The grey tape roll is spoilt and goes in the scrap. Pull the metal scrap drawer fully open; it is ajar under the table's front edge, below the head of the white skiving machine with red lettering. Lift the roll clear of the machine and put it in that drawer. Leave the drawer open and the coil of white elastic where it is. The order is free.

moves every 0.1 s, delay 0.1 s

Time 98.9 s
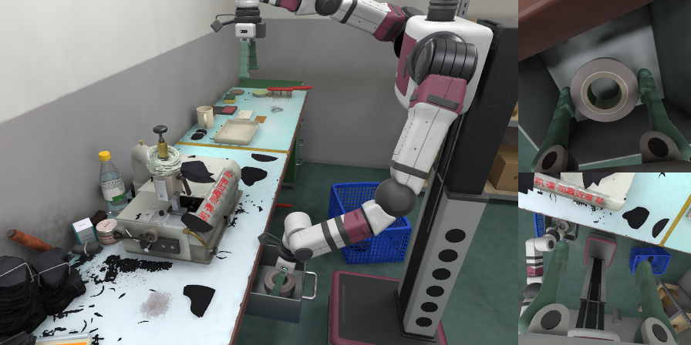C530 R491559489500600500520500598100e545515515 L511692420480598506529500596093e573607406

L501514500
L500508500
L500502500
hold
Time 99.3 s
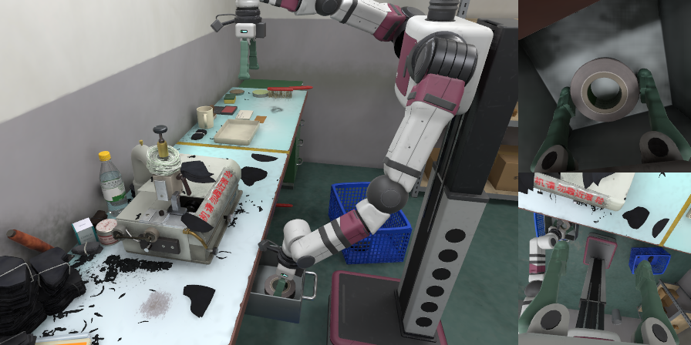C530 R491559489500600500520500598100e545515515 L511697420480598506529500596093e569607409

hold
L500500500500499500510
hold
hold
hold
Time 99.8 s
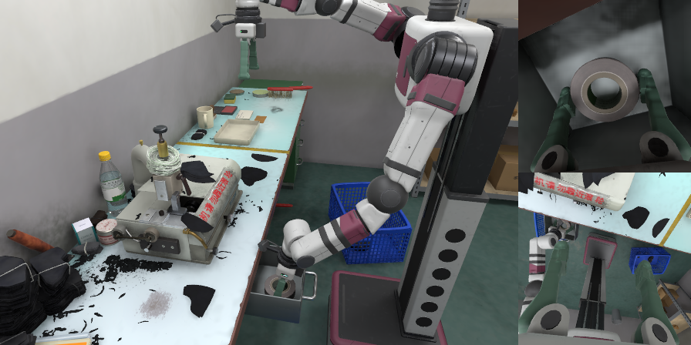C530 R491559489500600500520500598100e545515515 L511697420480598506529500596093e569607409

hold
hold
L500495500
L500485500
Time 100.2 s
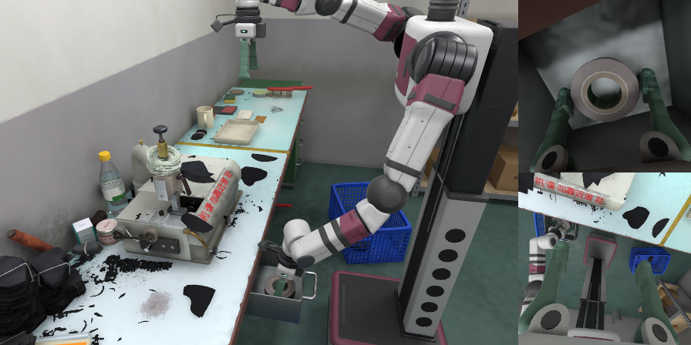C530 R491559489500600500520500598100e545515515 L511696420480598506529500596100e570607409

L500476499500501501500
L502470500500503501500
L503467499500506503500
L504467499501509506500
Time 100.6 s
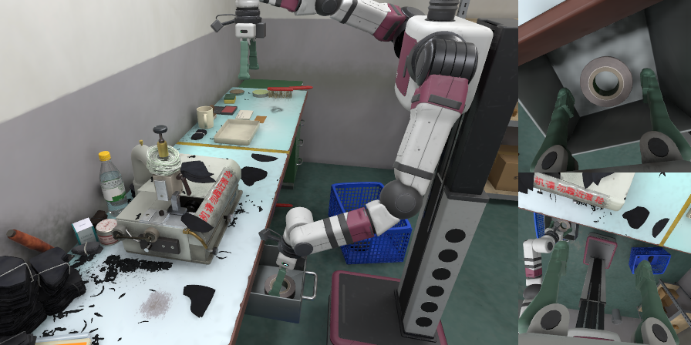C530 R491559489500600500520500598100e545515515 L511686420478597506532501595100e575607405

L505467499501512509500
L505465500501513509500
L505465500501513509500
L506468500501512508500
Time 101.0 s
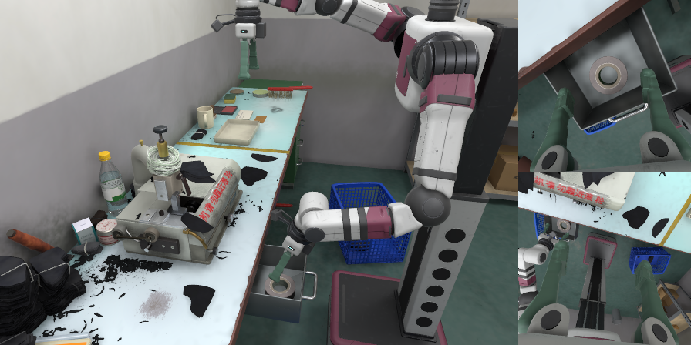C530 R491559489500600500520500598100e545515515 L514668420467593513550506587100e588604394

L505474500501510507500
L503481500501507505500
L501488500501504503500
L500495500500502501500
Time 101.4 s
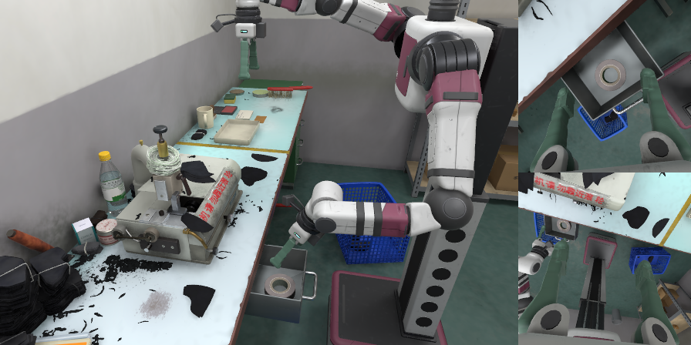C530 R491559489500600500520500598100e545515515 L515660420461590518558509581100e592601388

hold
hold
hold
hold
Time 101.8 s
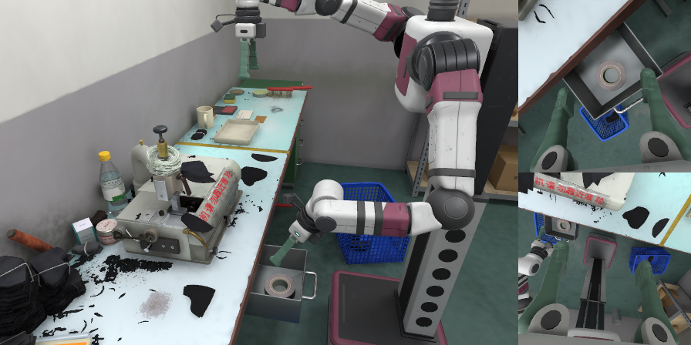C530 R491559489500600500520500598100e545515515 L515659420461590518559509580100e591601388

hold
hold
hold
hold
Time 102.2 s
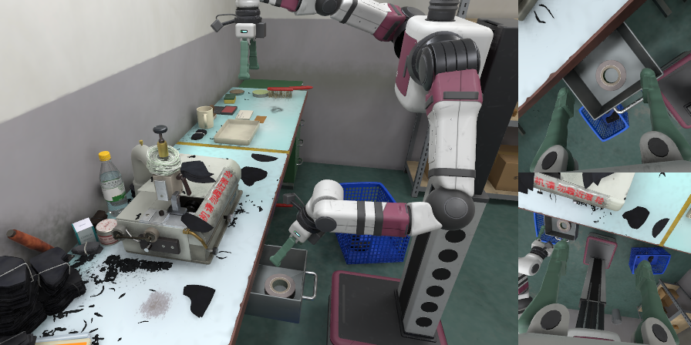C530 R491559489500600500520500598100e545515515 L515659420461590518559509580100e591601388

done
